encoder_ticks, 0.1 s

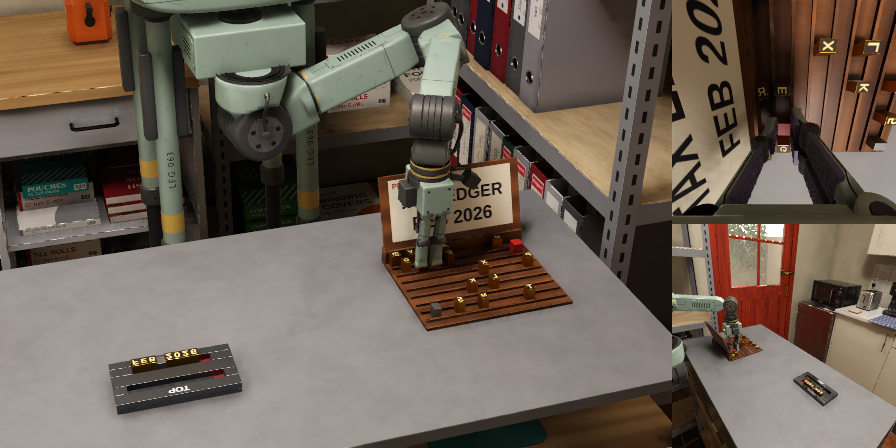R joints -95 109 79 123 68 88 -116, 562 192 38, 0 0 -100, 100 -5 0, 15. Torso joints 597. Base. Camera 1943 -467 998, -81 29 -51, 34 94 0
968,3291,2947,3443,2821,3055,725,15,597,0,0,2048

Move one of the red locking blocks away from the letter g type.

968,3294,2942,3441,2816,3058,726,9,597,0,0,2048
